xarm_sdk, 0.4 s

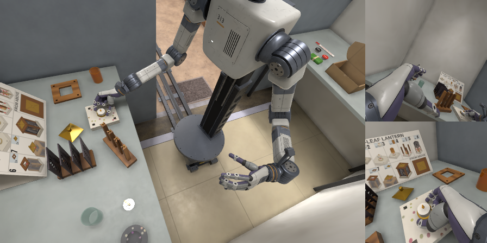R 624 -240 46, 63 36 -68, 53 -85 4, 35, tips 15 12 124, 15 80 126, 6 44 68, -10 42 60, -22 40 53. L 384 360 256, 43 -88 -19, -85 -34 -40, 96, tips 15 12 123, 21 -106 124, 4 -106 125, -13 -107 122, -28 -104 102. Base. Camera 689 373 855, -40 -35 -85, -79 60 12
right.set_servo_cartesian([623.5, -239.6, 45.9, 176.7, -46.9, 34.2])
right.set_gripper_position(306)
right.move_thumb(14.9, 12.4, 124.4)
right.move_index(14.5, 80.4, 125.9)
right.move_middle(6.4, 43.5, 67.7)
right.move_ring(-9.8, 42.4, 59.6)
right.move_little(-21.6, 39.6, 53.5)
left.set_servo_cartesian([384.2, 359.9, 256.5, -115.9, -63.9, -130.2])
left.set_gripper_position(850)
left.move_thumb(15.0, 12.0, 123.1)
left.move_index(21.1, -105.6, 124.2)
left.move_middle(4.0, -106.2, 125.3)
left.move_ring(-12.6, -106.9, 121.5)
left.move_little(-28.1, -104.4, 102.2)
base.move(0.0, 0.0, 0.0)

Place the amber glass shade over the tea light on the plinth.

right.set_servo_cartesian([610.4, -251.0, 64.0, 176.8, -46.9, 33.6])
right.set_gripper_position(287)
right.move_thumb(14.5, 13.6, 124.4)
right.move_index(14.6, 79.5, 125.9)
right.move_middle(6.4, 43.5, 73.7)
right.move_ring(-9.8, 39.4, 64.6)
right.move_little(-20.9, 39.0, 58.5)
base.move(0.0, -0.2, 0.0)
